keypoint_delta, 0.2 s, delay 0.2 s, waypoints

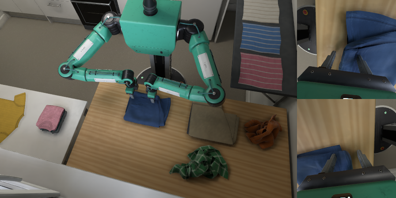R -215 1172 621, 1 100 0, 23 0 97, 63. L -72 1175 581, 1 100 -1, -24 -1 -97, 64. Base. Camera 1984, -9 90 43, 100 9 0

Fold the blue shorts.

R509500526498499496498502496 L508500526497499496498502496 B500501500
